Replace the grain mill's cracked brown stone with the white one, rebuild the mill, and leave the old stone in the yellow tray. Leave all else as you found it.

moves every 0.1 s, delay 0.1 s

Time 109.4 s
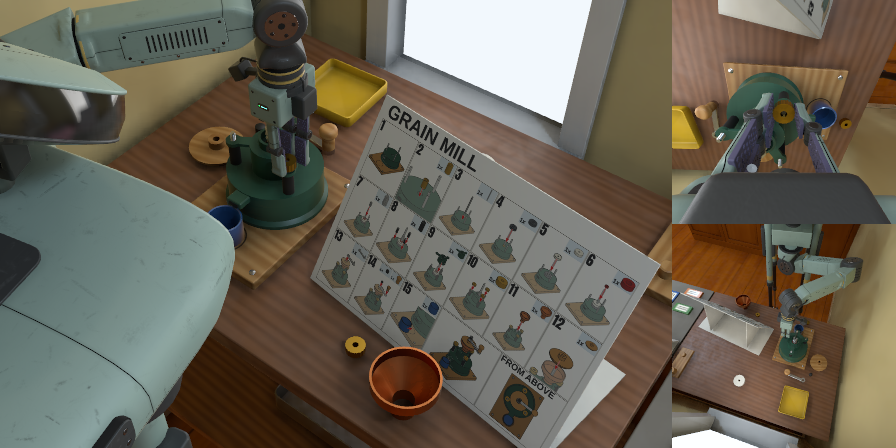C546 R482708488500600500452500412026e395654464

hold
hold
hold
R500500500500500500500
hold
hold
hold
R500500500
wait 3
R499500501500524500510
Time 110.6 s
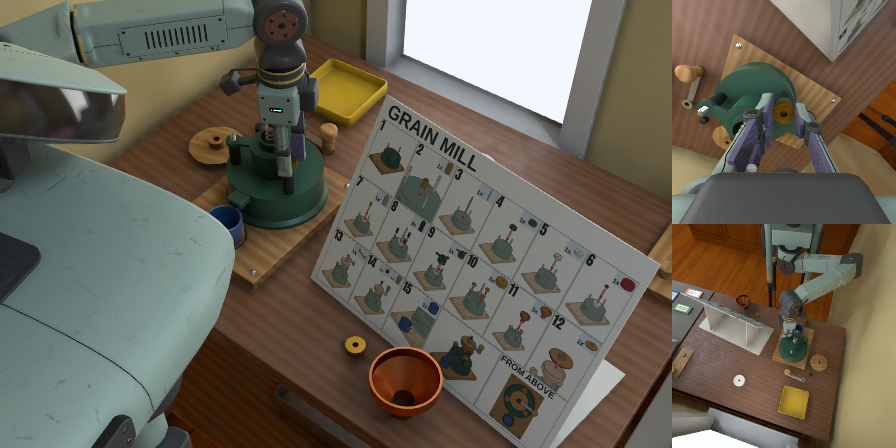C546 R482708488501600500484500401026e395651462

R499500502500549500500
R499500502501562500500
R500500501501564500500
R500500500500563500500e502526511
R500500500500563501500e502515507
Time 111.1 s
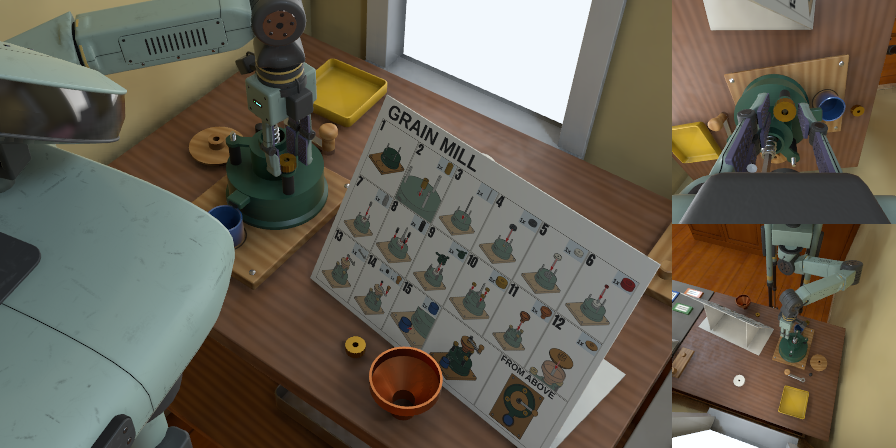C546 R482708489501600500420501441036e395659466

R500500500500564500500e502506503
R500500500501564500500e501502501
R500500500500562500500e500500500
R500500500500562500500e500500500
R500500500500563500500e500497499
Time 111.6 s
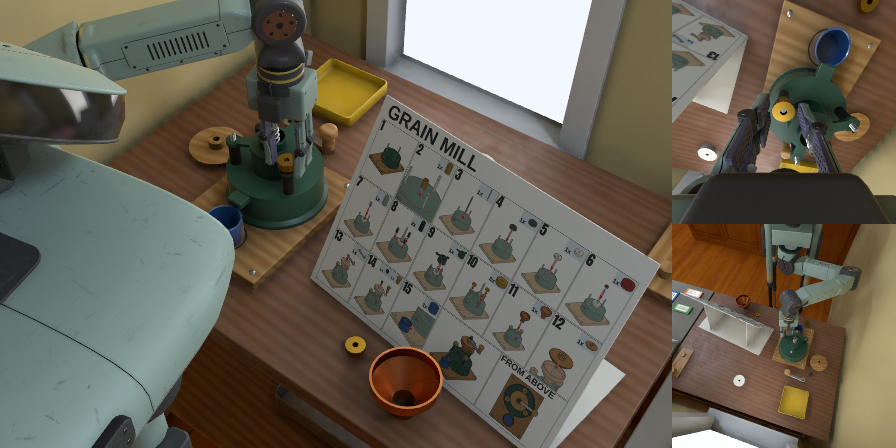C546 R482708489500600500411500546036e395664468

R500500500500564500500e500500500
R500500500500564500500e499498499
R500500500500564500500
R500500500500564500500e498499499
R500500500500565500500e499501500
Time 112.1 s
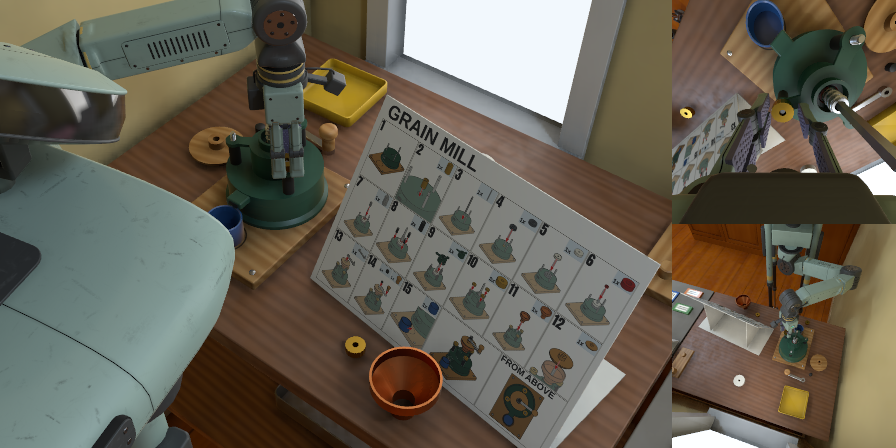C546 R482707489500600500502500600036e395664468

R500500500500563500500e499495498
R500500500500563500500e500503501
R500500501500563500500e499496498
R500500500500564500500
R500500500500564500500e499498499
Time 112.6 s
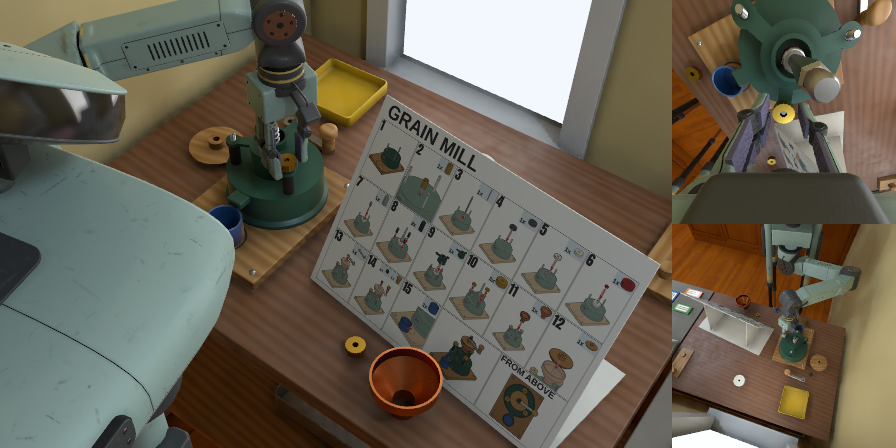C546 R482708489500600500591500541036e395663468

R500500500500564500500e501501501
R500500500500563500500e499495498
R500500500500555500481e501499500
R500500500500514500500
R500500500500469500500
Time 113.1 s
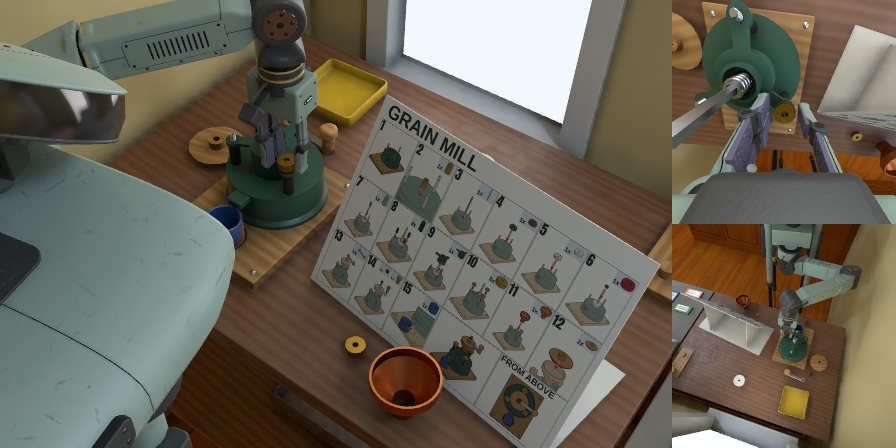C546 R482708489500600500579500439035e395663467

R500500500500442500500e499476490
R499500501500436500500
R499500500500434500500e499487494
R500500500500435500500e500493497
R500500500500437500500e501501501
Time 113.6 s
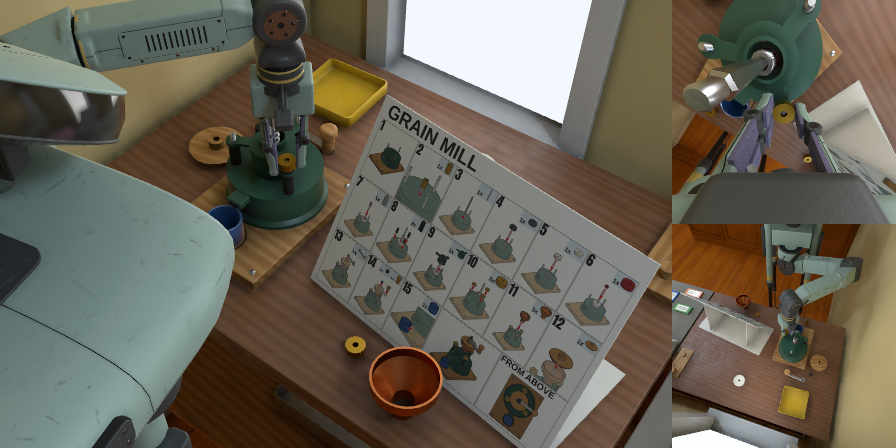C546 R482707489500600500598500518026e395655464

R500500500500437500500e501500500
R500500501500436500500e501502501
R501500501500437500500e501496499
R501500501500435500500e502499501
R501500501500436500500e500502501
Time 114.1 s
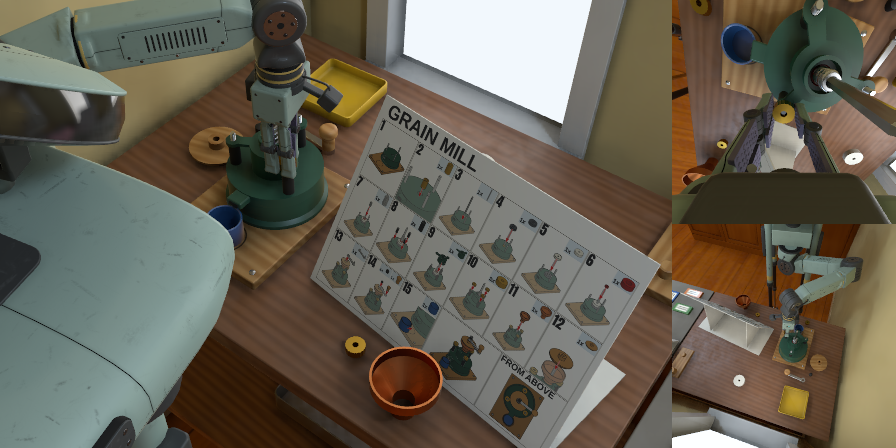C546 R481707489500600500527500596026e395654464

R501500501500437499500e500501500
R501500502500436499500e500504502
R501500502500436500500e500498500
R501500502500436500500e500501501
R501500502501437500500e499499499
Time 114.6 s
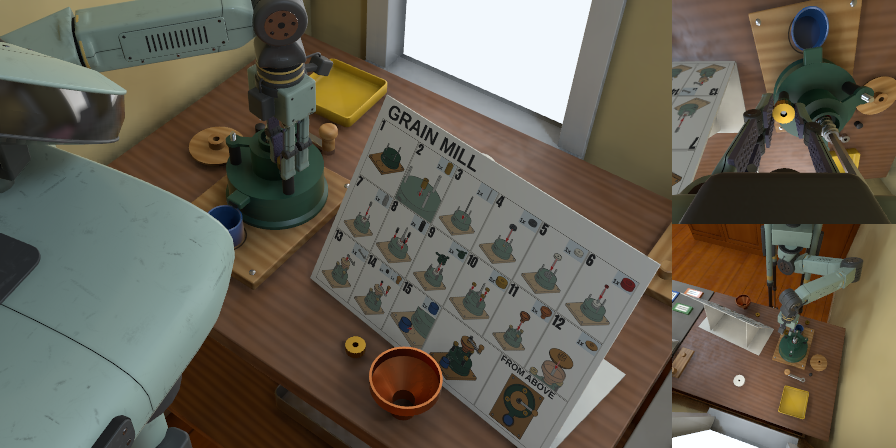C546 R481707488500600499424500566026e395655464

R501500503501437500500e500503501
R500500503501436500500e500497498
R500500503501436500500e500499499
R500500503501436500500e500500500
R500500503501436501500e500500501
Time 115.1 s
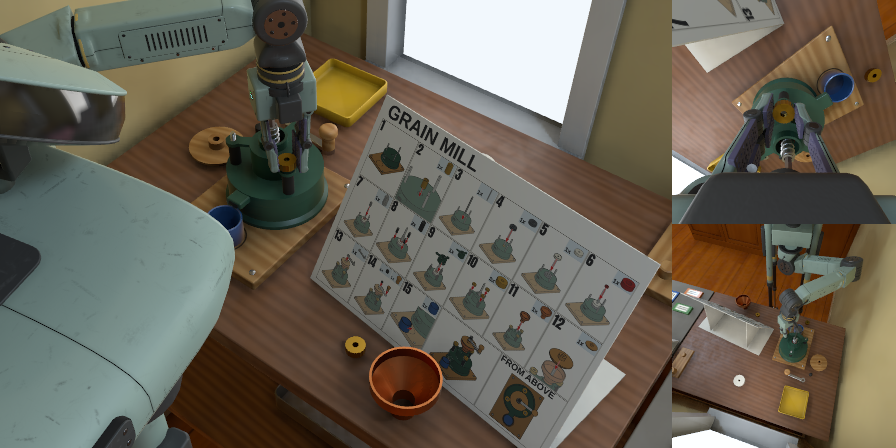C546 R482707488500600499408500461026e395654464

R500500503501435501500
R499500503501439501500
R499500502500461500500
R499500502500483500500
hold
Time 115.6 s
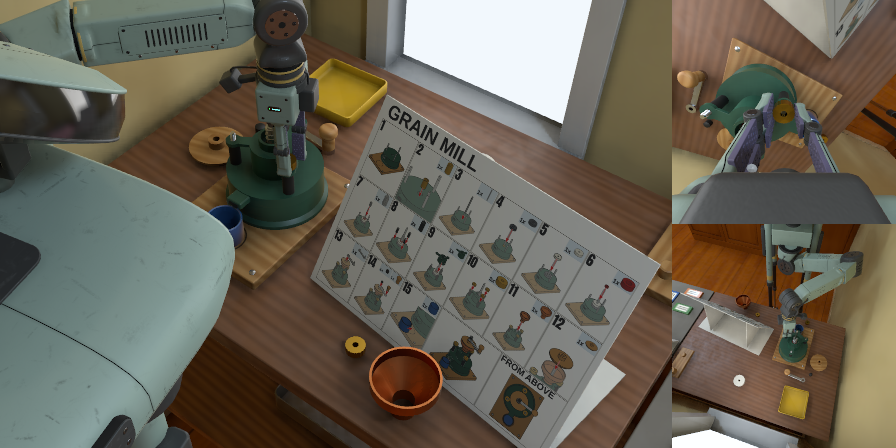C546 R482707488501600500482500402026e395649461

hold
R500500500500500500500
hold
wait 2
R499500501500525501510e499518509
R498500502501550501500
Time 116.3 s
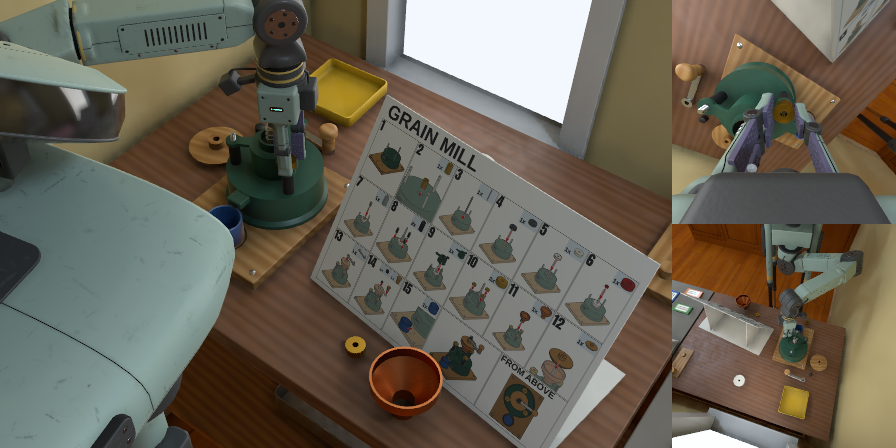C546 R482707488501600500485500401026e395649461

R499500503500564500500
R500500501500564500500
R500500500500564500500e502526511
R500500500500565500500e502519508
R500501500500564500500e500503501
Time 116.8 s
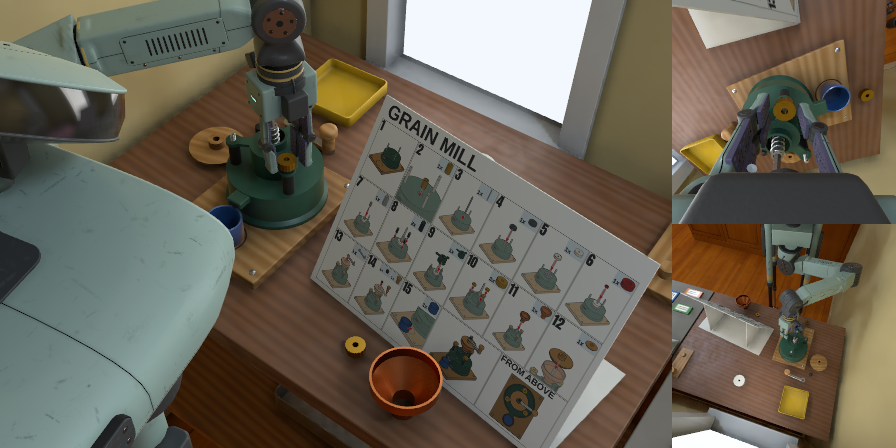C546 R481707489500600500409500459036e395662467

R500500500501563500500e500497499
R500500500501564500500e501499500
R500500500500563500500e500500500
R500500500500563500500e499499499
R500499500500564500500e500500500
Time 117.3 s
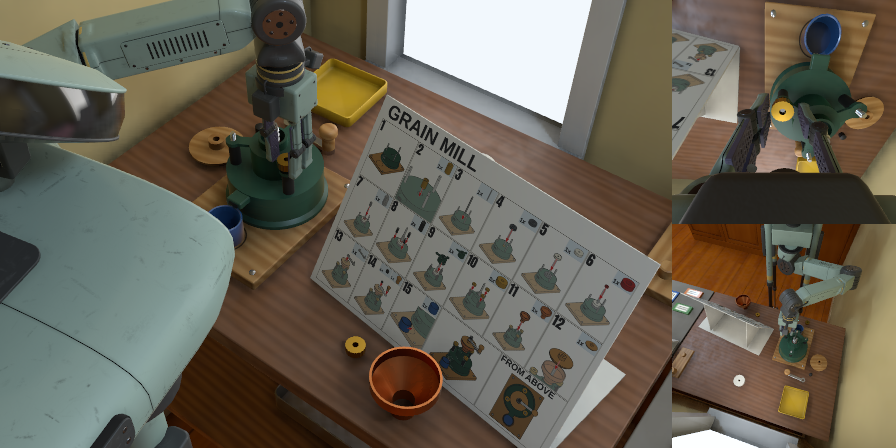C546 R482707489500600500423500564036e395663468

R500500500500563500500e500500500
R500501500500563500500e500500500
R500500500500563500500e500503501
R500500500500563500500e500499500
R500500500500564500500e499501500
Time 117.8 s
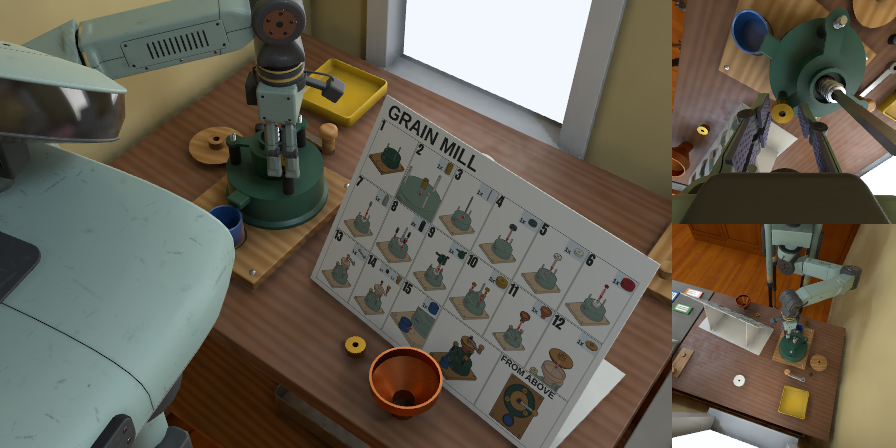C546 R481707489500600500524500597036e395663468

R500500500500563500500e500497499
R500500500500565500500e501502501
R500500500500564500500e500497499
R500500500500563500500
R500500500500564500500e500497499
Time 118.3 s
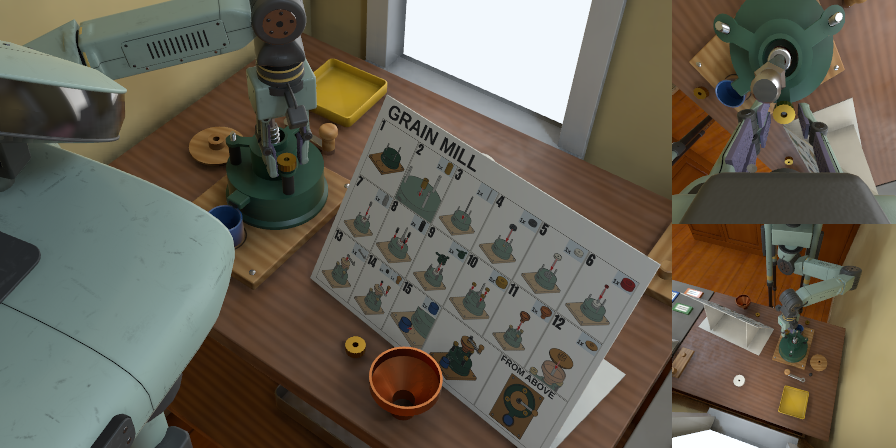C546 R482707489500600500598500521036e395663468

R500500500500565500500e500503501
R499500500500556500481
R500500500500515500500
R500500500500468500500e499486495
R500499500500442500500
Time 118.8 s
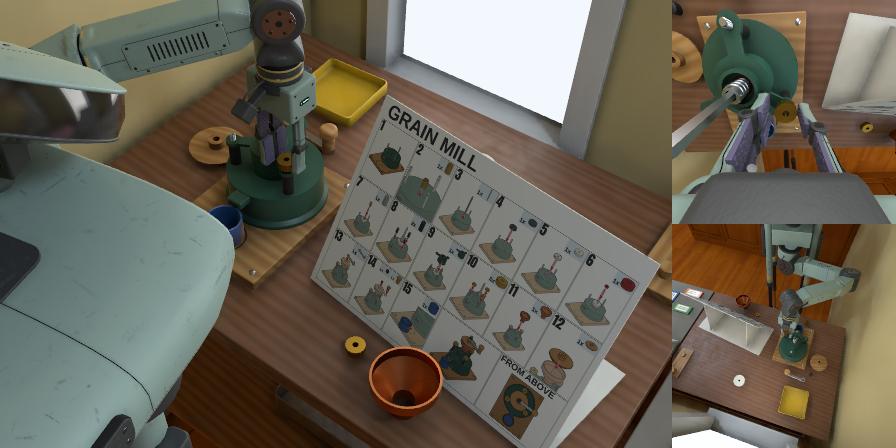C546 R481707489500600500579500438033e395666468

R499499501500436500500
R499499501500435500500
R499499501500435501500e500483493
R499499501500435501500e500489495
R499499501500435501500e500500500
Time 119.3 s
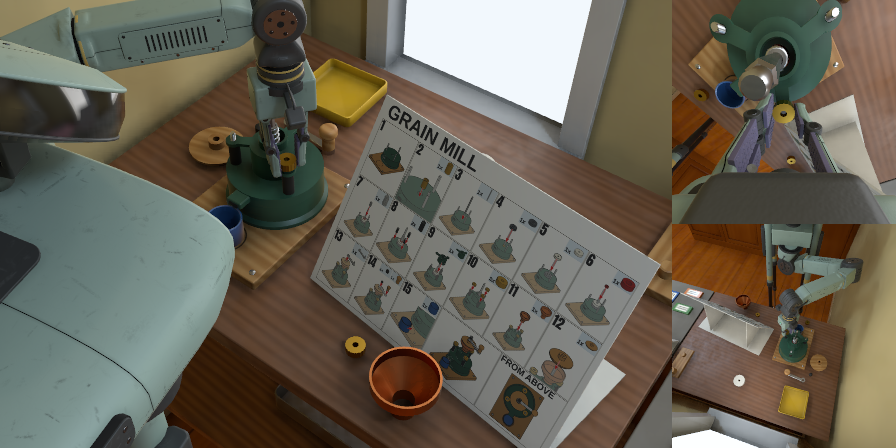C546 R482707489500600500592500538026e395655464

R499499501500436501500e500499500
R500499501500436500500e501501501
R500499501500436500500e501497499
R500499502500436500500e501500500
R500499502500436500500e501501501
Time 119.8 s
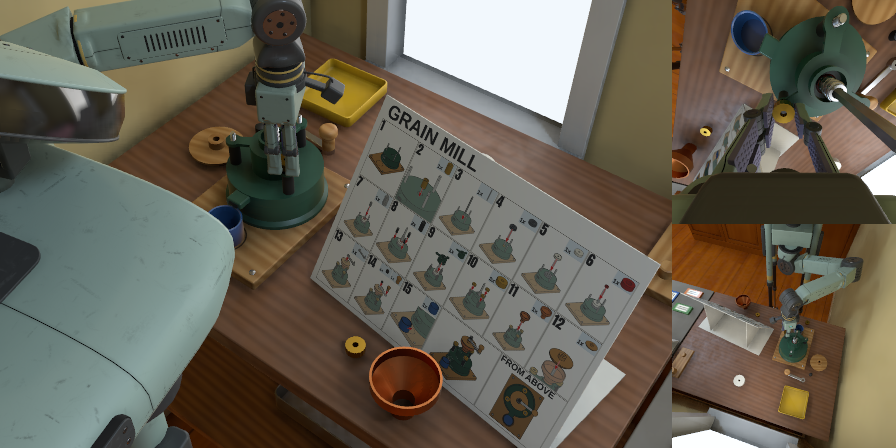C546 R481707489500600500505500600026e395655464

R500499502500436500500e501501501
R500499502500435500500e501498500
R500499502500435500500e500497499
R500499502500434500500e500502501
R500499503501435500500e500498499
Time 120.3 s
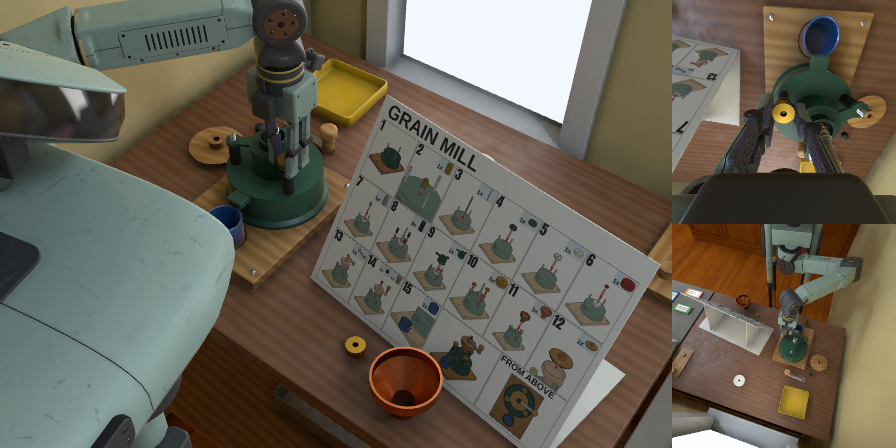C546 R481707488500600499413500549026e395654464

R500499503501436500500e500500500
R500499503501435500500e500496498
R500499503501436500500e501502501
R499499503501436501500e501495498
R499499503500436501500e501499500
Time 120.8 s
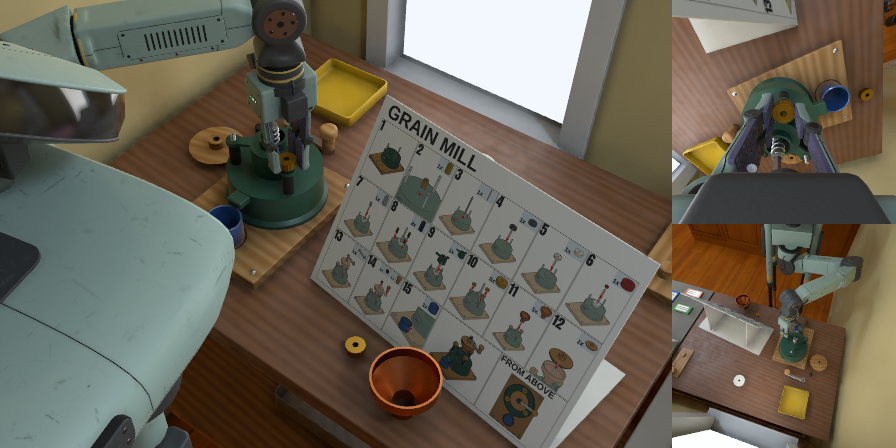C546 R482707488501600499419500442026e395654464

R499499503500439501500e501494498
R499499503500460501500
R499499503500484501500
hold
hold
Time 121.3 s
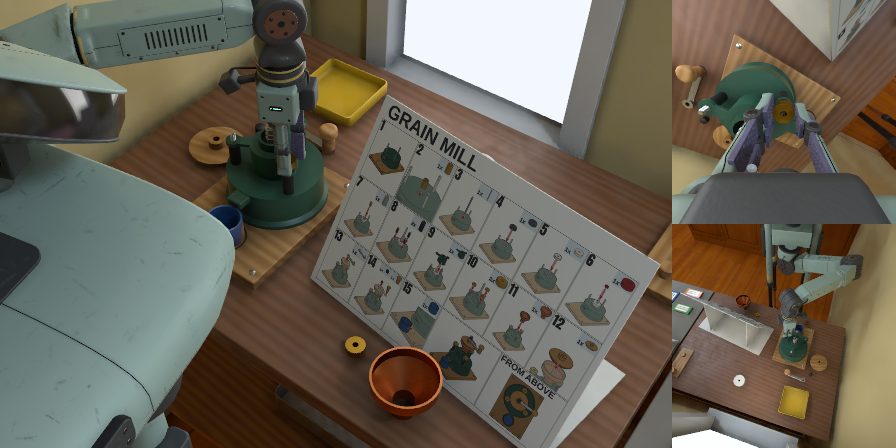C546 R482707488501600499484500401026e395652463

R500500500500500500500
hold
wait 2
R499500502501524500510
R498499503501549500500
R499500502500562500500
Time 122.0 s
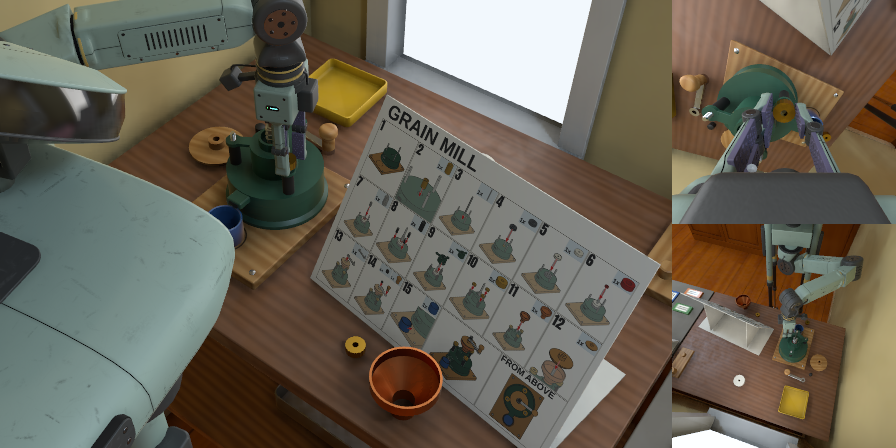C546 R482707489500600500464500407031e395653463

R500500501500564500500e502526511
R500500500500564500500
R500500500500564500500e502508504
R500500499500564501500e501500501
R500500500501563500500e499495498
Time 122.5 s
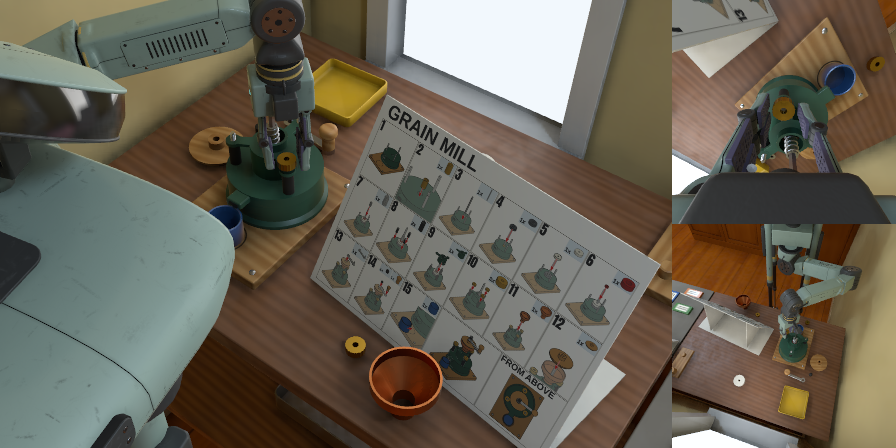C546 R481707489500600500400500492036e395664468

R500501500500564500500e499501500
R500500500500563500500e500497499
R501500500500563500500
R500500500500564500500e499498499
R500500500500564500500
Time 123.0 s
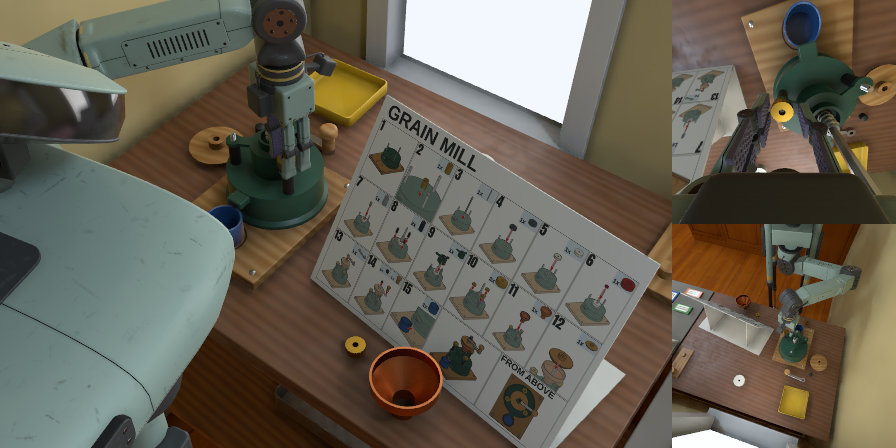C546 R482707489500600500450500586036e395663468

R499499500500563500500e499495498
R500500500500563499500e500501500
R500500501500563500500e499495498
R500501500500564500500e500503501
R500500500500564500500e500500500
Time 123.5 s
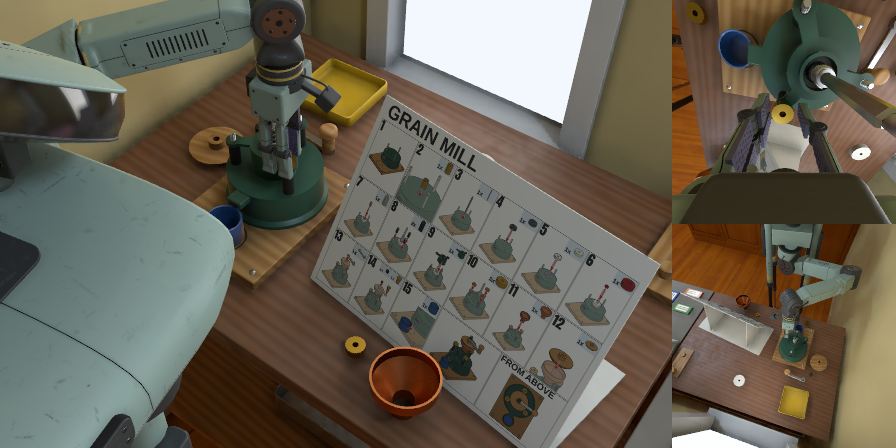C546 R481707489500600500555500584036e395663467

R500500499500564500500e500503501
R500500500500564500500e500497499
R500500500500565500500e500500500
R500500500500564500500e500498499
R500500500500563500500e500500500
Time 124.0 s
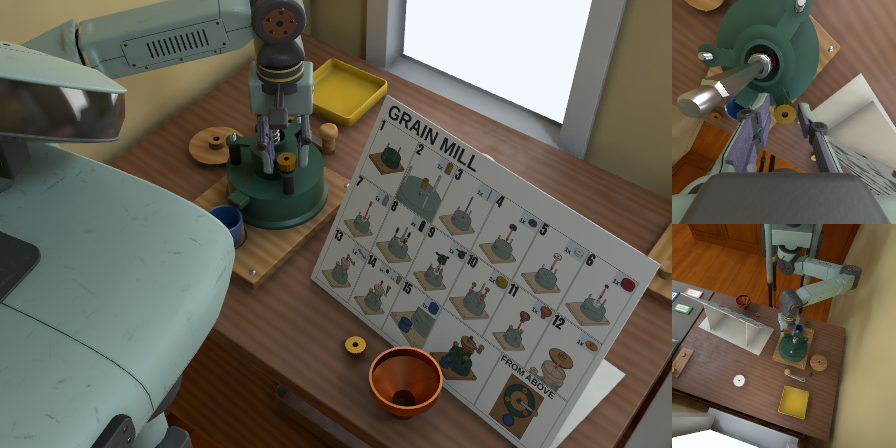C546 R481707489500600500599500486036e395663467

R500500500500555500481
R500499500500514500500
R500500500500469500500
R500499500500442500500e498477491
R499499501500435500500
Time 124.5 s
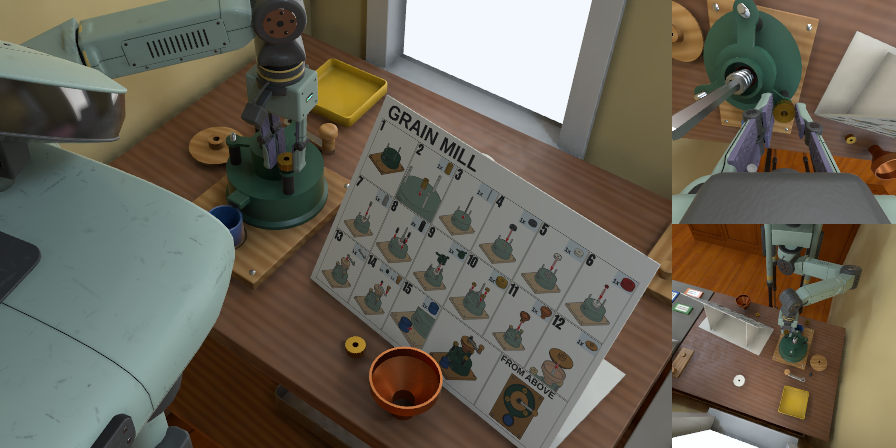C546 R482707489500600500593500462027e395662467

R499499501500436500500
R499499501500436500500e500489495
R499499501500436501500e501498499
R500499501500435500500e501500500
R500498501500435500500e501497499
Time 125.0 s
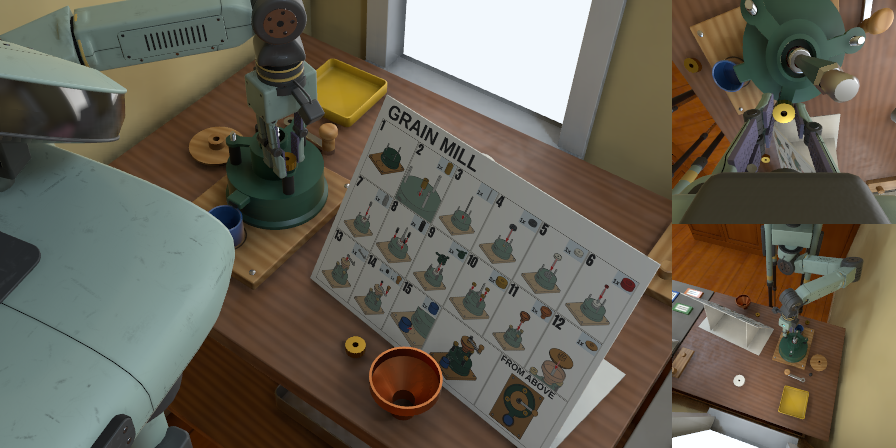C546 R482707489500600500575500566026e395655464

R500498502500434500500e501496499
R500498502500435500500e501501501
R500498502500435500500e501498500
R500498502500436500500e501500501
R500498502500436500500e501497499
